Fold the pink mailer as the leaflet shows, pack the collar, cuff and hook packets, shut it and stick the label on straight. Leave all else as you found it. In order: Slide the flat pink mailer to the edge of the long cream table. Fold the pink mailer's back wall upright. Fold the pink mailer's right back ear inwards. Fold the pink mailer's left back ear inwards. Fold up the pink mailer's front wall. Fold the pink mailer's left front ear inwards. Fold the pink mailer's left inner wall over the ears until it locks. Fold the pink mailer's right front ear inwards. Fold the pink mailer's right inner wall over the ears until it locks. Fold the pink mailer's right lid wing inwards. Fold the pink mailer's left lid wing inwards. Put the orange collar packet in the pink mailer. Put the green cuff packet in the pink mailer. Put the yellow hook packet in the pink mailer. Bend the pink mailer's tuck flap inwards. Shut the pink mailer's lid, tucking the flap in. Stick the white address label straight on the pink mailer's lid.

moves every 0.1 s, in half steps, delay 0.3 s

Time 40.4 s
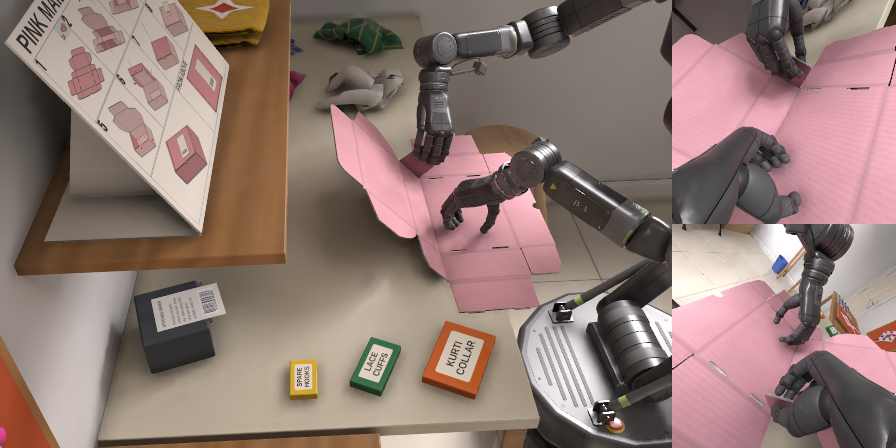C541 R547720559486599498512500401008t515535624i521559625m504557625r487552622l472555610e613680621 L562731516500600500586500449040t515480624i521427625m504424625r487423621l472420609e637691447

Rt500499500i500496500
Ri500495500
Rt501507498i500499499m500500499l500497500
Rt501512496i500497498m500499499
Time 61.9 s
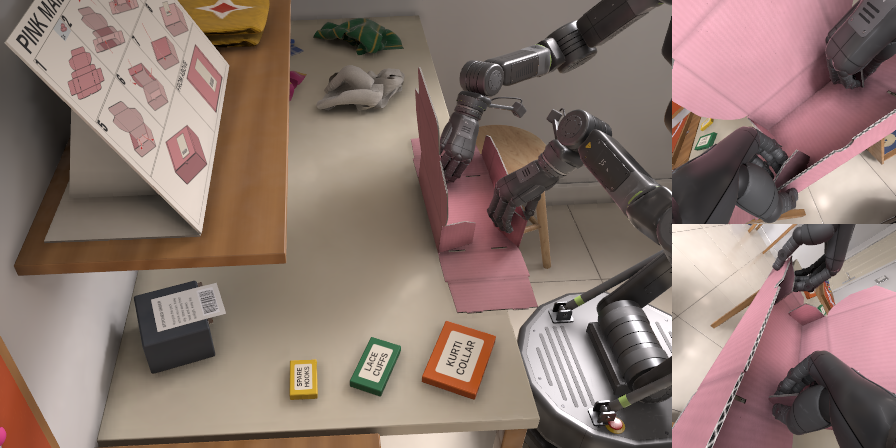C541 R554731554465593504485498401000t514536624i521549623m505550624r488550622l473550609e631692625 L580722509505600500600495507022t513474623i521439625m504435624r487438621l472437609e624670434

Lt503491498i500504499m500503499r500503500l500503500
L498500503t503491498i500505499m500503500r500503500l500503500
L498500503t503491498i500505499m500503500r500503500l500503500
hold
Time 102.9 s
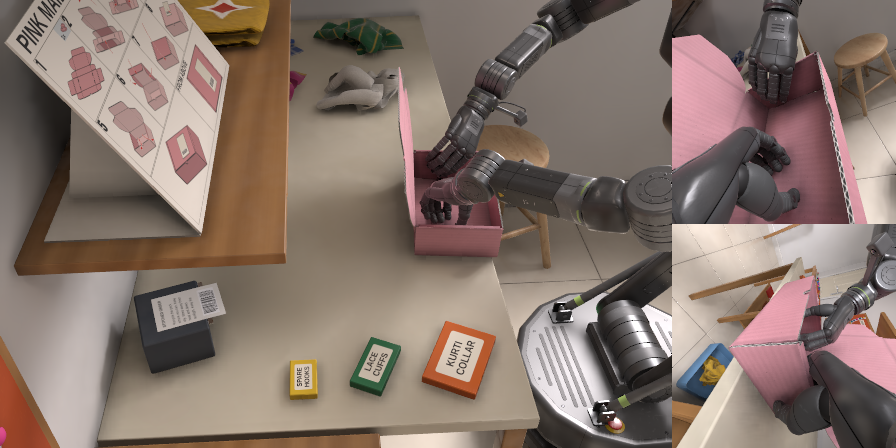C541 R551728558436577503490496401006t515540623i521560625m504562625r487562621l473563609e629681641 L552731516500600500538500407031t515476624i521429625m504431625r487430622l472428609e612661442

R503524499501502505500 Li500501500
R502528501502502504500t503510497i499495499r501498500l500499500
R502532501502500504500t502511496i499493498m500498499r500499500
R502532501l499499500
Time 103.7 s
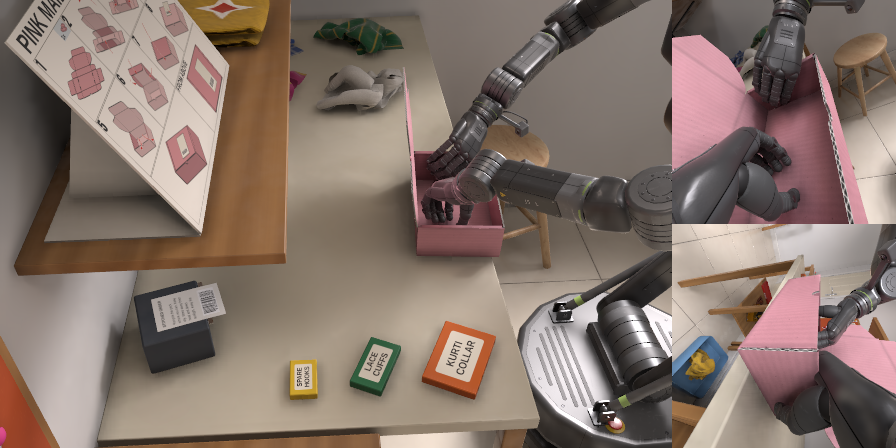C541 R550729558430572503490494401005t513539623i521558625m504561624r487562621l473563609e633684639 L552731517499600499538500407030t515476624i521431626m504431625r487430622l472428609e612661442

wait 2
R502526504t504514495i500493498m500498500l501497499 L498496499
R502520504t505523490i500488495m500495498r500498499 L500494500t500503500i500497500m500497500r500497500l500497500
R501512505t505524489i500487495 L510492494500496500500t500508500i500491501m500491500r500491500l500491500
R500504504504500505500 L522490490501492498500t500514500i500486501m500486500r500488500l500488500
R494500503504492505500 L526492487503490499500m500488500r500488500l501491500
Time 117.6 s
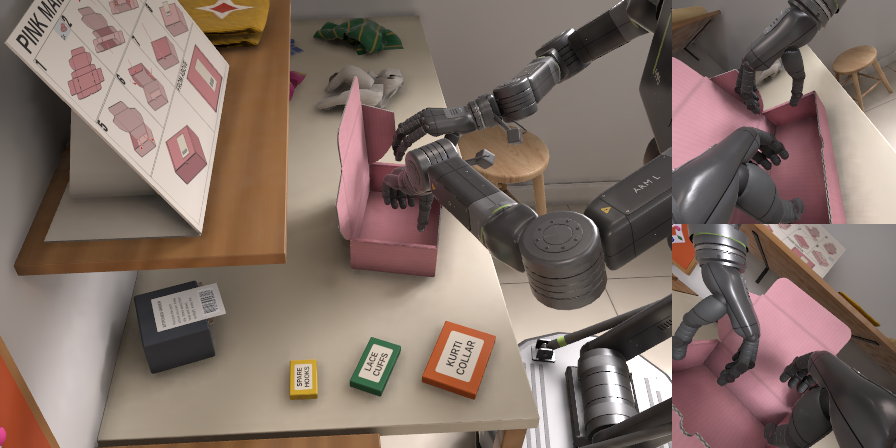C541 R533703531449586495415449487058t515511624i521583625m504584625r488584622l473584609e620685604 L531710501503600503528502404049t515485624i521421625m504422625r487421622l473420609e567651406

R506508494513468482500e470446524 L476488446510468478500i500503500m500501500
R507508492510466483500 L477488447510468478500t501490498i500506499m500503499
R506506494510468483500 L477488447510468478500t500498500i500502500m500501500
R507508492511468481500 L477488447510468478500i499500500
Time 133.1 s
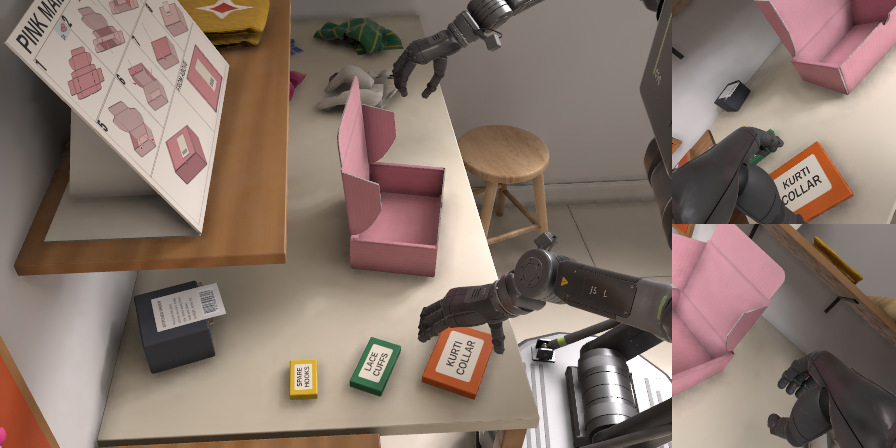C541 R537693580474597496405474484034t515522624i521571625m504572625r488573622l473574609e636645633 L545721434499600500591501459096t515512623i521394624m504393625r487394622l472396602e608636367

L501528498
L500516500
L500506500
hold
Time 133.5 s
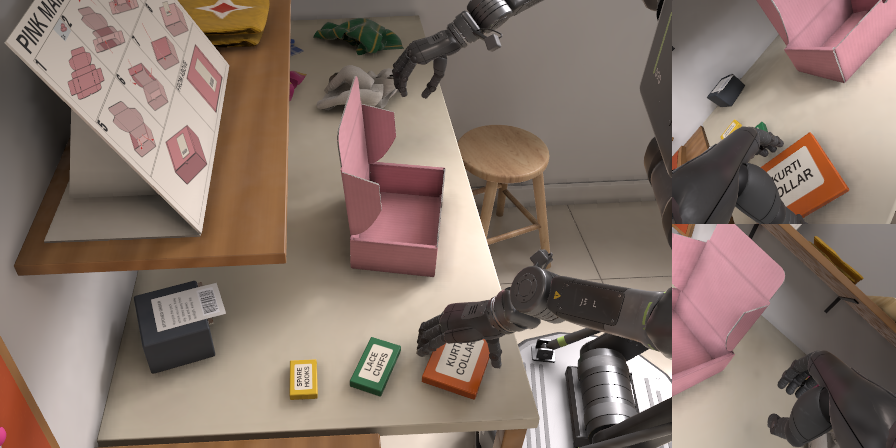C541 R537693580474597496405474484034t515522624i521571625m504572625r488573622l473574609e636645633 L545730434500600500591500459096t515512623i521394624m504393625r487394622l472396602e605638369

hold
Lt500492502i500507502m500503500r500502500l500502501
Lt500490502i500509502m500505500r500505500l500503502
Li500508501
Lt500494500m500505500r500504500
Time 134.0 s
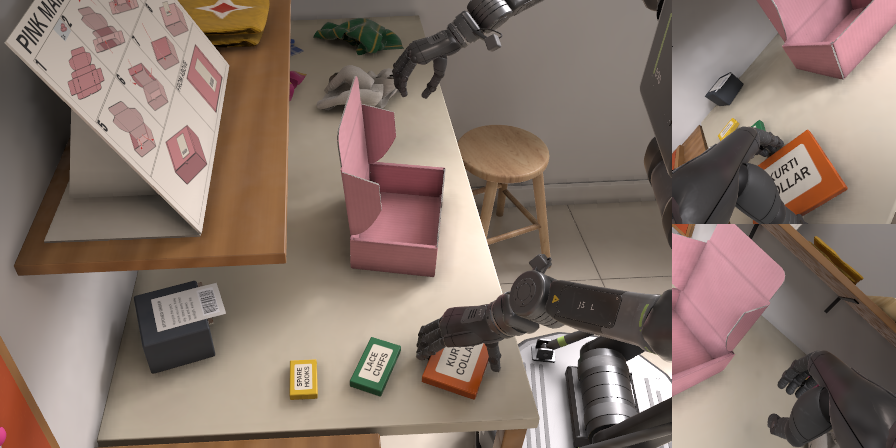C541 R537693580474597496405474484034t515522624i521571625m504572625r488573622l473574609e636645633 L545732434500600500591501459096t515512623i521394624m504394625r487394622l472396602e604639369

R502498501 Lt500501500i500498500m500505500r500504500l500503502
Lm500505500l500503502
Lm500505500r500504500l500503502
Lt500494501i500503500m500499500r500504500l500504502
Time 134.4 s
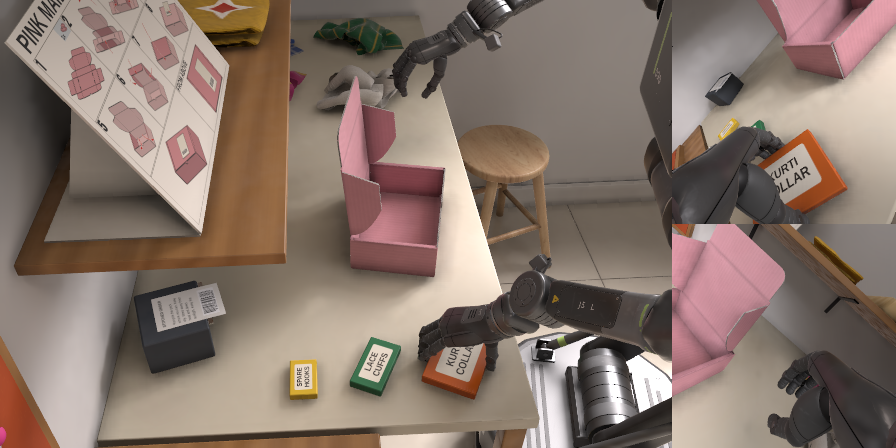C541 R537693580474597496405474484034t515522624i521571625m504572625r488573622l473574609e636645633 L545732434500600500591501459088t515504624i521401625m504400625r487399622l472399604e604639369

Lt500488502i500505501m500499500
Lt500484502i500507501m500499500r500501500
Lm500502500
L500488500t499488501m500503500
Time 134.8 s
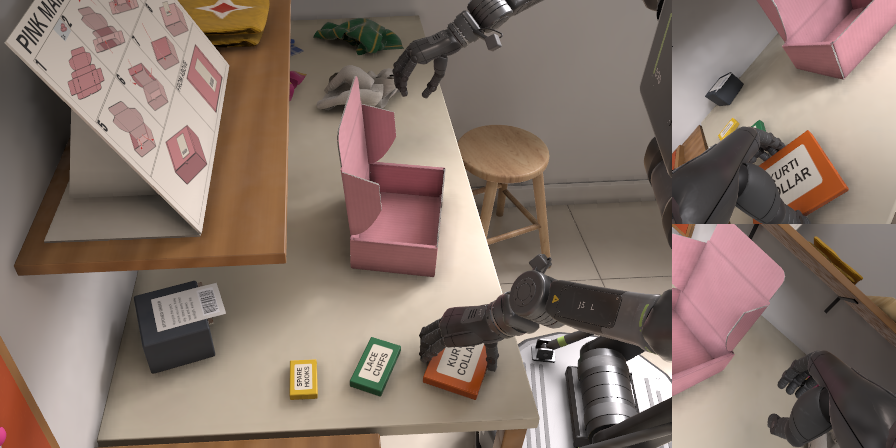C541 R537692580474597496405474484034t515522624i521571625m504572625r488573622l473574609e636645633 L545732434500600500591501459088t515505624i521401626m504402625r487403622l472403606e604639369

L500474500t499489501
L500454500r501503500
L502442501
L501446503
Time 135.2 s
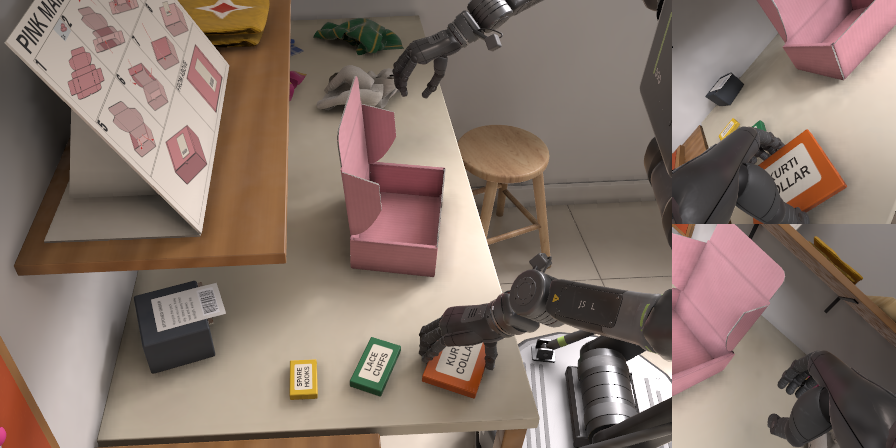C541 R537692580474597496405474484034t515522624i521571625m504572625r488573622l473574609e636645633 L545730434500600500591500459085t515502625i521401626m504401625r487402622l472404607e604639369

L502462501
L500482500
L500492500
hold
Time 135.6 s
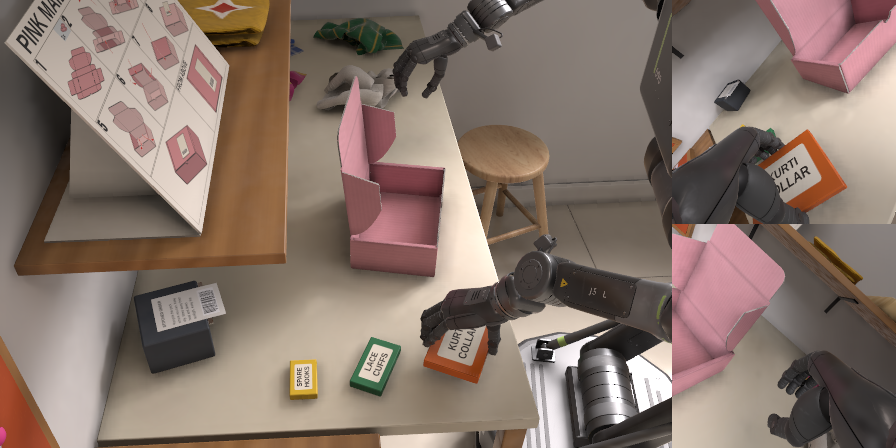C541 R537692580474597496405474484034t515522624i521571625m504572625r488573622l473574609e636645633 L545721434499600500591501459085t515502625i521402626m504401625r488402621l472404607e608635367

hold
L496478511
L493458528498498499500
L486448556500494500500
L481454579500490500500
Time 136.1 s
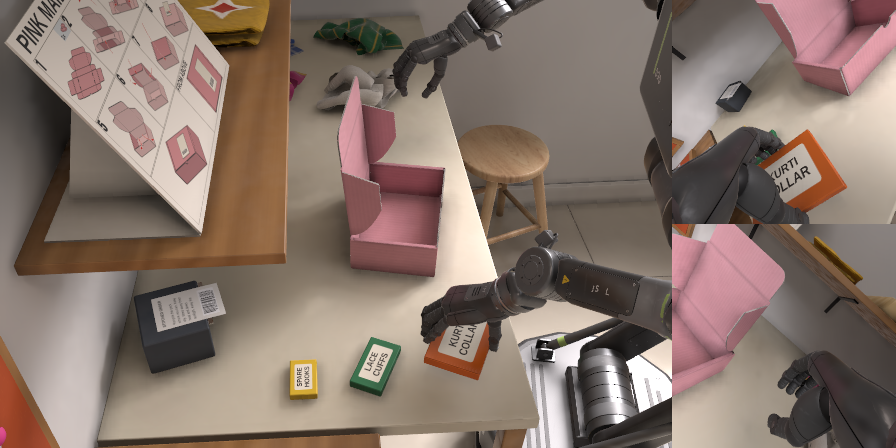C541 R537692580474597496405474484034t515522624i521571625m504572625r488573622l473574609e636645633 L545719434499600500591501459085t515502625i521402626m504401625r488402621l472404607e609634367

L474470600500484500500e405518548
L472486611500480500500
L472496616500478500500
L474498617500478500500t500490501r500504501
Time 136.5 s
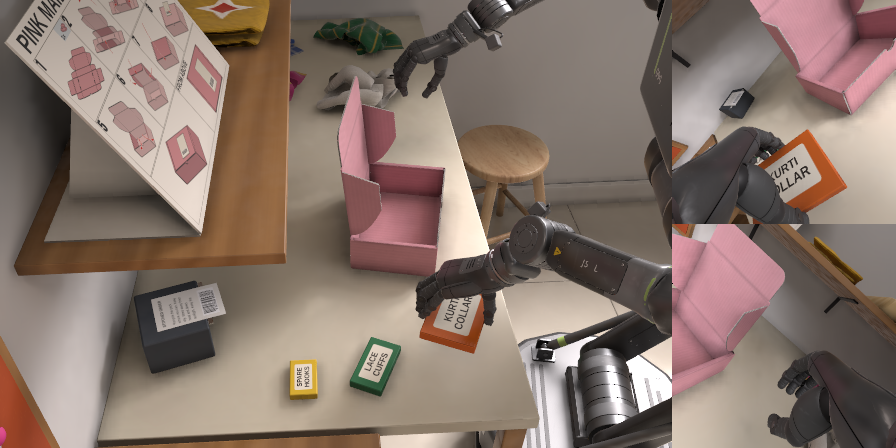C541 R537692580474597496405474484034t515522624i521571625m504572625r488573622l473574609e636645633 L543711443500600500593500463085t515502625i521402626m504401625r488402621l472404607e602635369

L483498617500482500500
L494498617500486500500e414530607
Re497494501 L506498617e428524608
L514498615e439520608
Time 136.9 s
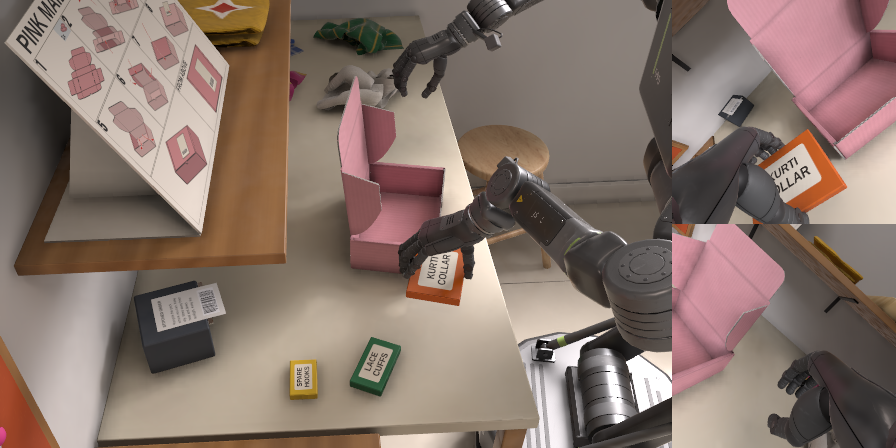C541 R537693580474597496405474484034t515522624i521571625m504572625r488573622l473574609e636645633 L537709466500600500597500476085t515502625i521402626m504401625r488402621l472404607e581642385

L513498612e452522606
L503500610e460520609
L476500600e469512600
L453502588e477506591
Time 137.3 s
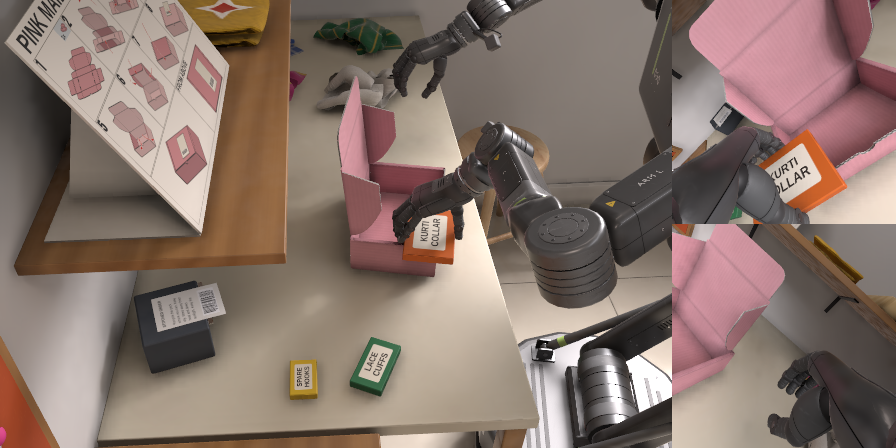C541 R537692580474597496405474484034t515522624i521571625m504572625r488573622l473574609e636644633 L537709489500600500598500483085t515502625i521402626m504402625r487402622l472404607e566647406

L441512570e485506573
L446528552
L466550526
L488570509
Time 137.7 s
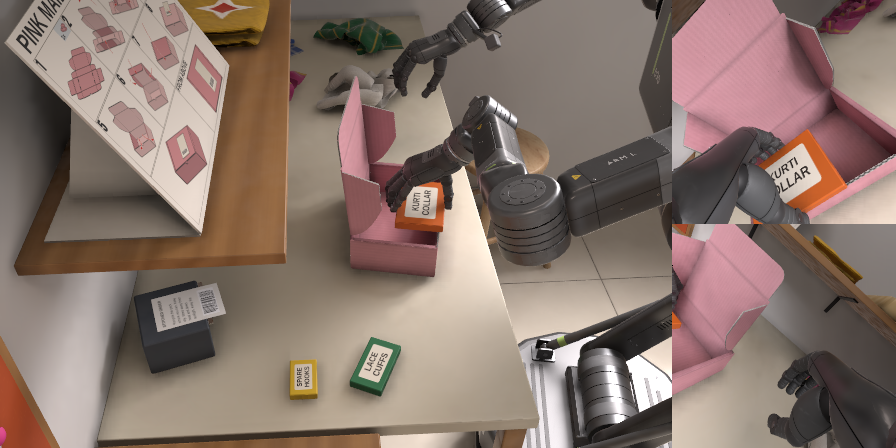C541 R537693581474597496405474484034t515522624i521571625m504572625r488573622l473574609e636644633 L533710510500600500598500483085t515502625i521402626m504402625r487403622l472404607e559650427

L499578497
L503570495e511530509
L500550496e508522510
R501498498 L502530497e506514506
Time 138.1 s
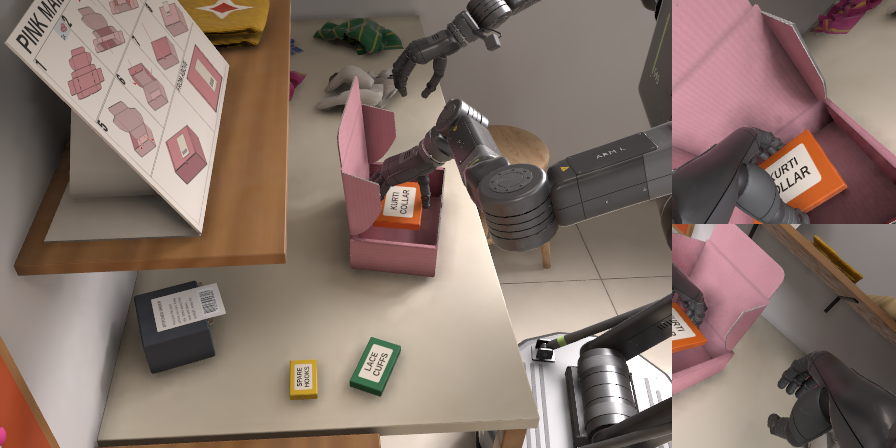C541 R537693580474597496405474484034t515522624i521571625m504572625r488573622l473574609e636644633 L526719518501600500598499482085t515502625i521402626m504402625r487403622l472404607e559655435

L501512498
Lt498490501r500502500
hold
hold
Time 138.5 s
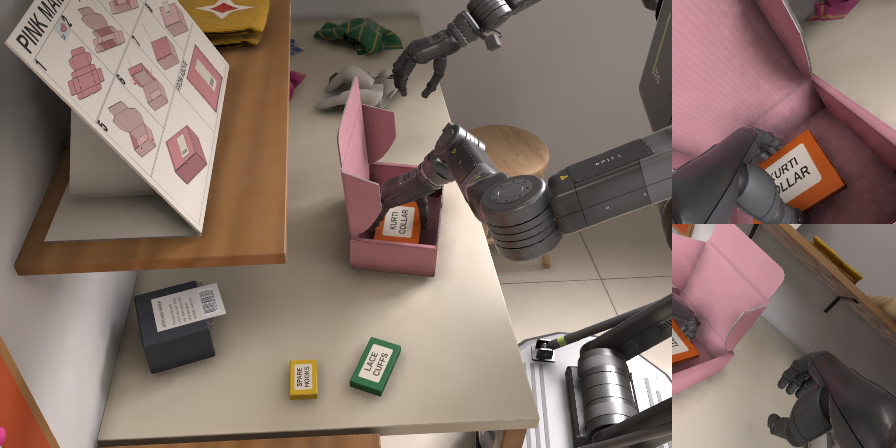C541 R537693580474597496405474484034t515522624i521571625m504572625r488573622l473574609e636644633 L526730517500600500598500482085t515502625i521402626m504402625r487403622l472404607e561660437

hold
hold
L502498497
L503498495
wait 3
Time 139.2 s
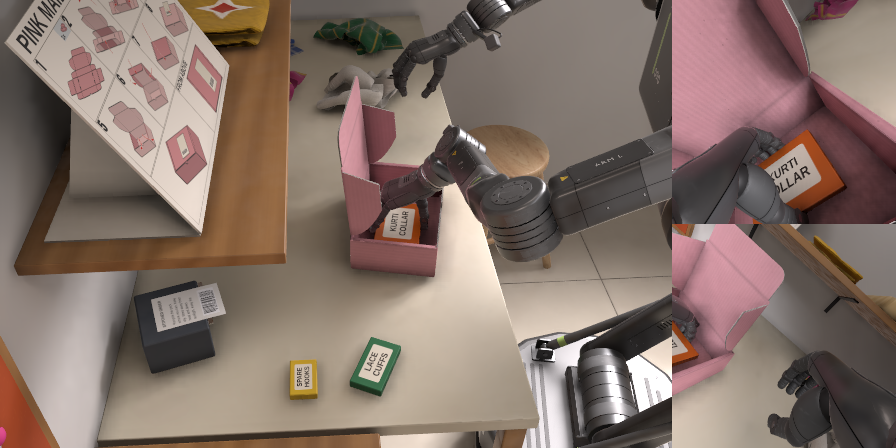C541 R537693580474597496405474484034t515522624i521571625m504572625r488573622l473574609e636644633 L526731517500600500598500482085t514502625i521402626m504402625r487402622l472404607e561660437

Lt500495500i500503500m500501500r500502500
Lt500501500i500501500m500501500r500501500
Li500499500m500499500r500499500l500499500
Lt500501501m500498500r500498500l500498499
Lt500501501m500497500r500497500l500497499
Lt500501500i500497500m500496500r500496500l500496498
Lt501505499i500495499m500495500r500494500l500493496
Lt501506498i500495499l500494497
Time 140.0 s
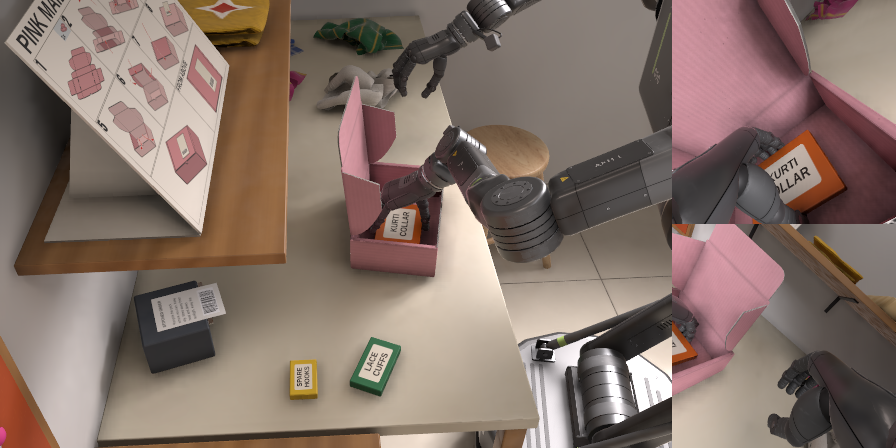C541 R537693580474597496405474484034t515522624i521571625m504572625r488573622l473574609e636644633 L526731517500600500598500482089t514505625i521401626m504401625r487401621l472405607e561660436

Li500498499
Lt500501500
L501488498
L501472498
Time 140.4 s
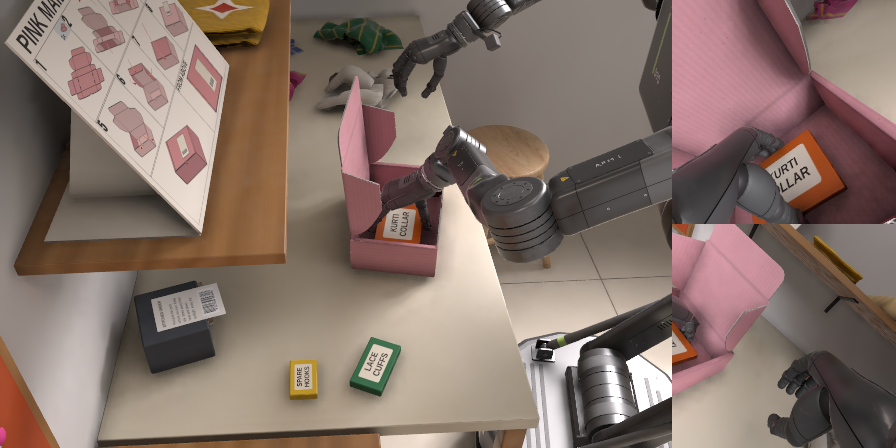C541 R537693580474597496405474484034t515522624i521571625m504572625r488573622l473574609e636644633 L526731517500600500598500482096t515510624i521396625m504396625r487395622l472398603e561660436

L501446498
L501424498
L507414492t500501500e486456485
L521424480e489458475
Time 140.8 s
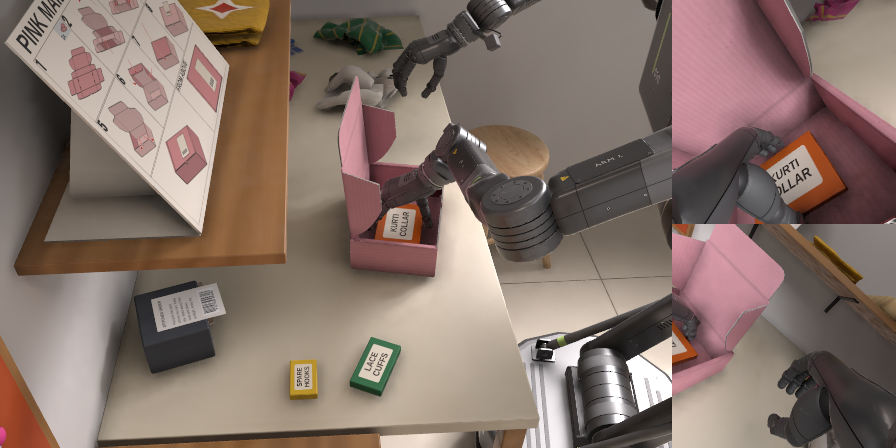C541 R537693580474597496405474484034t515522624i521571625m504572625r488573622l473574609e636644633 L526729517500600500598500482096t515511623i521395624m504395625r487394622l472396603e561659436

L541442461t500491501i500510501m500506500r500506500l500504502
L560466440t500487501i500514501m500511500r500511500l500508504
L563482421t500487501i500507501m500512500r500512500l500508504
L545492408i500505500m500505500r500505500l500506503e523490414
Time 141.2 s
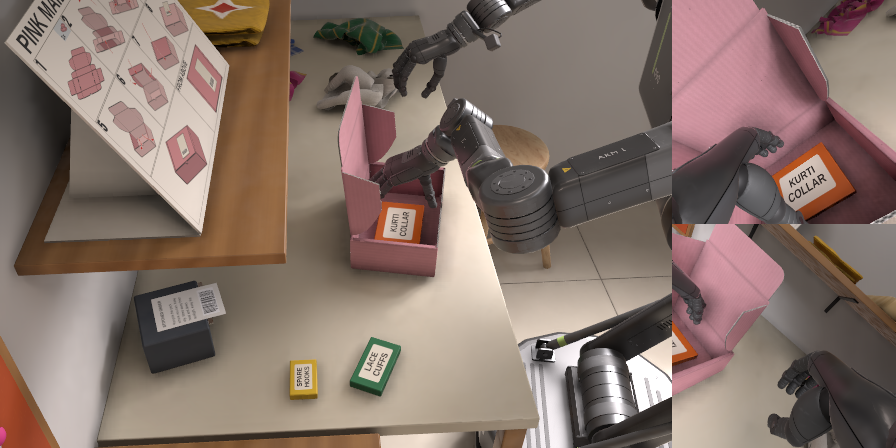C541 R537693580474597496405474484034t515522624i521571625m504572625r488573622l473574609e636644633 L527714516500600500598500482096t515512623i521395624m504395625r487394622l472396603e558652433

L518496397t500497501i500501500m501500500r500504500l500501501e529482403
L497498390t500486500i500517500m500518500r500515500l500515503e539478398
L486500385t500493498i500511500m500513500r500512500l500510502e549478397
L483500386t500498499i500503500m500505500r500503500l500503501e557476399
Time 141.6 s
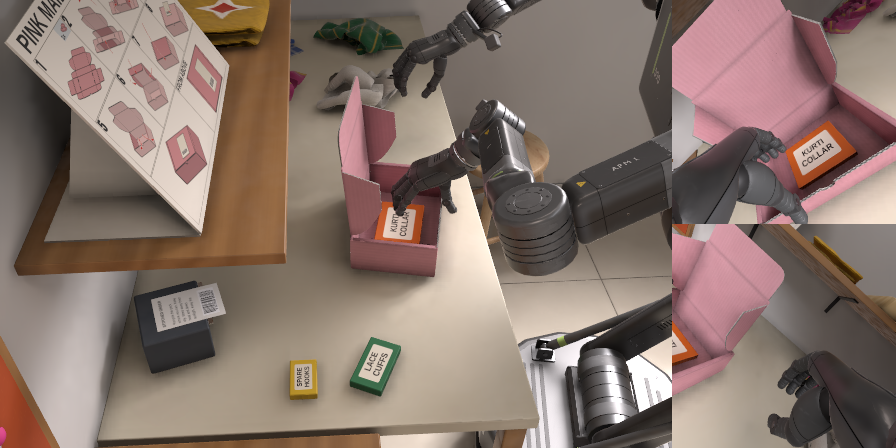C541 R537693580474597496405474484034t515522624i521571625m504572625r488573622l473574609e636644633 L538709502500600500598500482077t515498626i521406626m504407625r487406622l472405607e561650418

L477502389500502500500t500508499i500491500m500491500r500492500l500494499e560476410
L469506391500506500500e562474418
L458514397500510500500l501497499e558476432
L451520402500512500500l500498499e550476446
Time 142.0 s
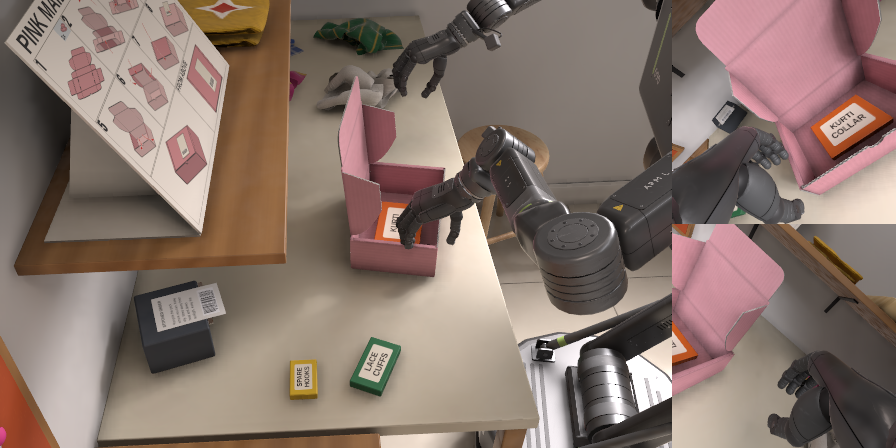C541 R537693580474597496405474484034t515522624i521571625m504572625r488573622l473574609e636644633 L536709480500600500598500482056t515489625i521418626m504418625r487417622l472415609e570645398

L444522405500514500500e543482458
L442522406500516500500e535482467
L442522406500516500500l500499500
L443520407500514500500l500499500
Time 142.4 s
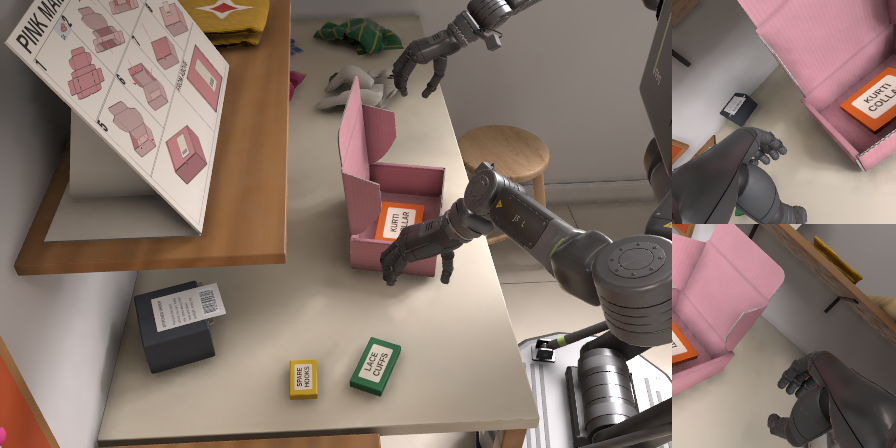C541 R537693580474597496405474484034t515522624i521571625m504572625r488573622l473574609e636644633 L528712459500600500597500476072t515497625i521410626m504410626r487409622l473409608e582640383

L449518417499512502500
L459514435499510502500
L476510458499508502500
L489502482
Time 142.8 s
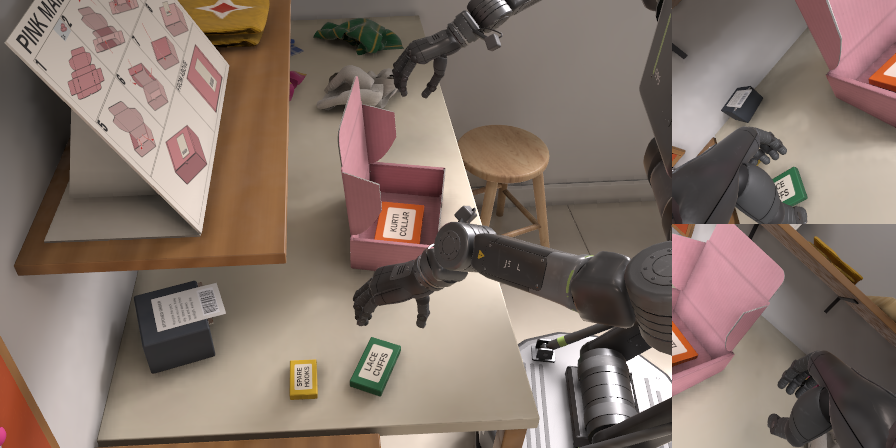C541 R537692580474597496405474484034t515522624i521571625m504572625r488573622l473574609e636644633 L517717440501600500594499466072t515497625i521410626m504409626r487409622l473407608e588637378

hold
hold
L502498501
hold
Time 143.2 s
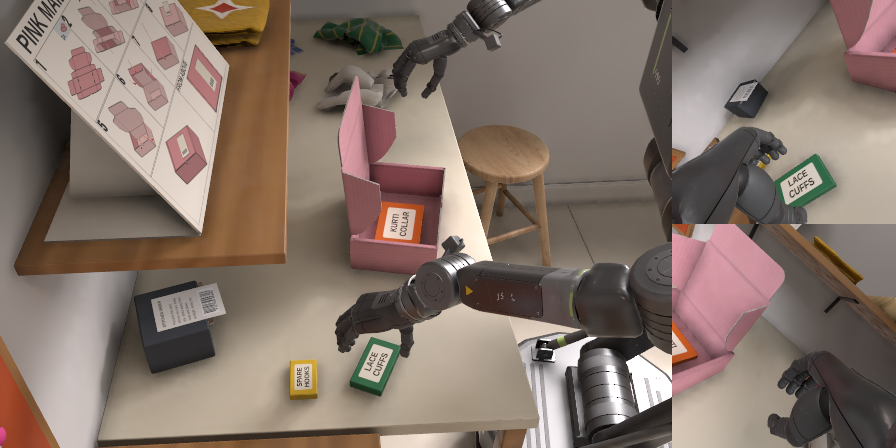C541 R537693580474597496405474484034t515522624i521571625m504572625r488573622l473574609e636644633 L511719431500600500592500461072t515497625i521410626m504409626r487409622l473407608e588637377

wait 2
L501498503
hold
L502498501
hold
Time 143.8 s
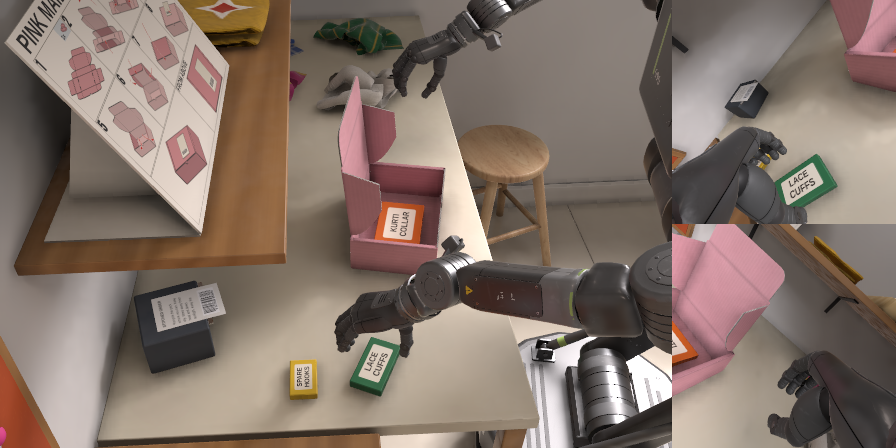C541 R537693580474597496405474484034t515522624i521571625m504572625r488573622l473574609e636644633 L511719431500600500592500461072t515497625i521410626m504409626r487409622l473407608e588637377

hold
L501508498
L501518498
L501532498
L501540498
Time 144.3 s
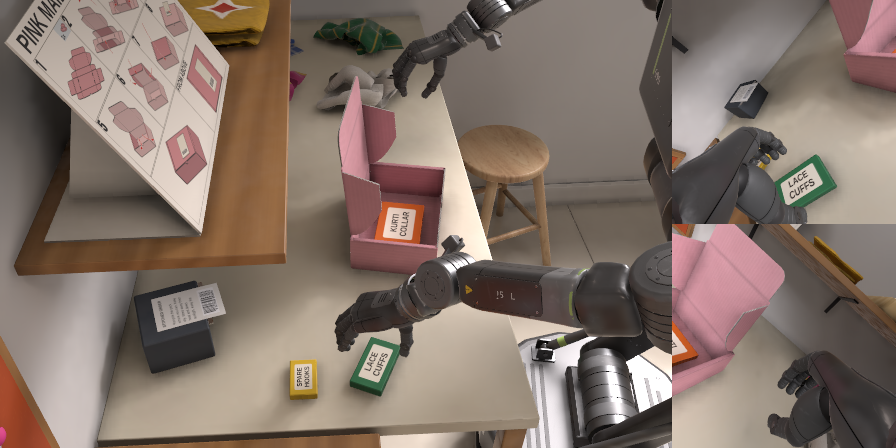C541 R537692580474597496405474484034t515522624i521571625m504572625r488573622l473574609e636644633 L511719431500600500592500461072t515497625i521410626m504409626r487409622l473407608e588637378

L500542500
L501538498
L500528500
L500516500
